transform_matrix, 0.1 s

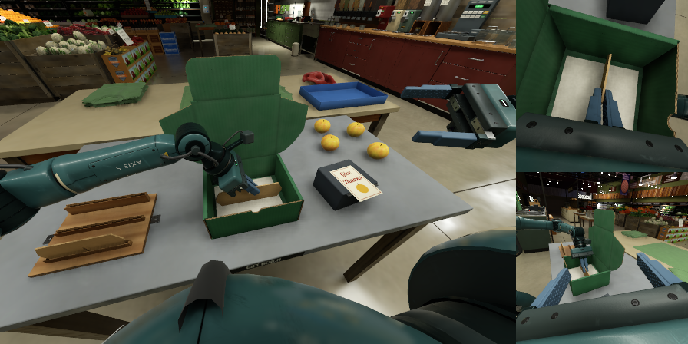R 347 -376 274, 46 88 -7, 86 -43 29, 110. L 418 -77 56, 1 -57 -82, -100 -1 0, 5. Base. Head -13 43. Camera 109 -18 414, 71 -16 -68, -22 -98 0
right matrix: -0.227 0.857 0.462 0.347 0.194 -0.425 0.884 -0.376 0.954 0.291 -0.069 0.274; gripper: 0.110
left matrix: 0.008 -1.000 0.006 0.418 -0.820 -0.010 -0.572 -0.077 0.572 0.000 -0.820 0.056; gripper: 0.005
base: 0.000 0.000 0.000
head: -0.223 0.755

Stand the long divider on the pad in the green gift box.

right matrix: -0.227 0.857 0.462 0.348 0.194 -0.425 0.884 -0.376 0.954 0.290 -0.070 0.274
left matrix: 0.008 -1.000 0.006 0.418 -0.820 -0.010 -0.573 -0.077 0.573 0.000 -0.820 0.054; gripper: 0.017
